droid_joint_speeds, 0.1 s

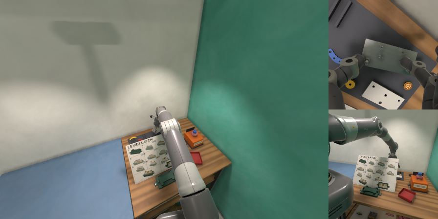R joints -9 70 -12 47 6 59 19, 872 87 96, 24 13 -96, 74 -66 10, 66, tips 0 -47 176, 30 100 174, 0 43 178, -30 101 174. Torso joints 820. Base. Camera 28 143 909, 82 -13 -56, -15 -99 0

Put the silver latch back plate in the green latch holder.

[0.00, -0.01, 0.00, 0.01, 0.00, -0.01, 0.00, 0.62, 0.000, 0.000, 0.000, 0.000, 0.016, -0.007, 0.000, 0.011, 0.000, 0.000, 0.011, -0.010, 0.001, 0.000, 0.000, 0.00]
